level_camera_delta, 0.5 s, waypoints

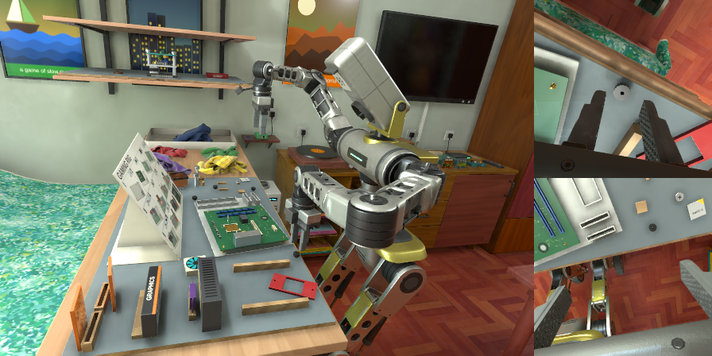R -10 250 1160, 0 100 0, -23 0 97, 110. L 131 495 769, 0 100 0, 48 0 -88, 35. Base. Camera 558, 3 36 93, 100 -8 0

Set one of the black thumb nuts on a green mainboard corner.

R500500500 L500535500500500500500 B500500500
